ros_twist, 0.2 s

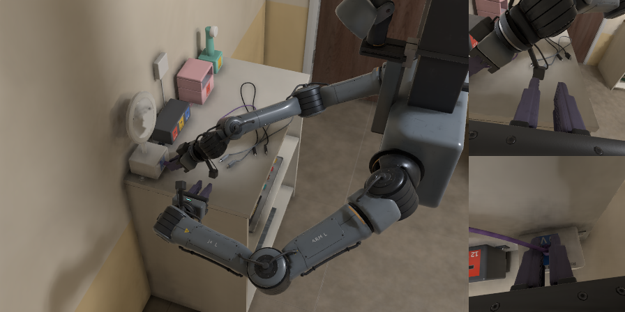R 715 66 42, 72 -1 -69, 1 100 -1, 13. L 553 181 116, -4 -96 -26, -100 3 1, 22. Base. Camera 103 1122 1345, 24 -65 -73, -94 -34 -1

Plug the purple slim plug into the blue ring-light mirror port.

right_twist: {linear: {x: 0.000, y: 0.000, z: 0.000}, angular: {x: 0.00, y: 0.00, z: 0.00}}
right_gripper: {position: 0.000}
left_twist: {linear: {x: 0.000, y: 0.000, z: 0.000}, angular: {x: 0.00, y: 0.00, z: 0.00}}
left_gripper: {position: 0.022}
cmd_vel: {linear: {x: 0.000, y: 0.000}, angular: {z: 0.00}}
